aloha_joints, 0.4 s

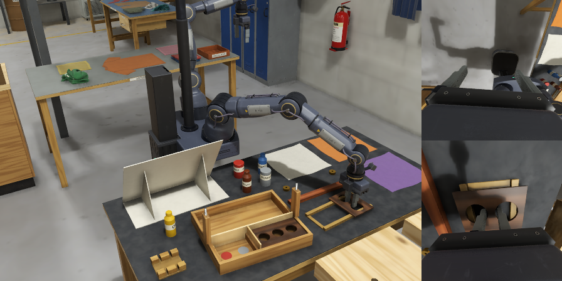R joints 51 61 -13 42 0 61 -62, 400 -699 23, 0 0 -100, 12 -99 0, 24. L joints -8 7 3 73 -21 103 7, 408 272 483, 0 0 -100, 0 -100 0, 110. Torso joints 590. Base. Camera -620 -1711 1060, 33 81 -48, 92 -40 -4
[-0.137, 0.131, 0.056, 1.277, -0.359, 1.790, 0.124, 1.00, 0.891, 1.057, -0.219, 0.738, -0.005, 1.068, -1.090, 0.22, 0.590, 0.000, 0.000, 0.000]

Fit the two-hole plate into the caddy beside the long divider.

[-0.137, 0.131, 0.056, 1.277, -0.359, 1.790, 0.124, 1.00, 0.890, 1.056, -0.220, 0.740, -0.005, 1.064, -1.089, 0.09, 0.590, 0.000, 0.000, 0.001]
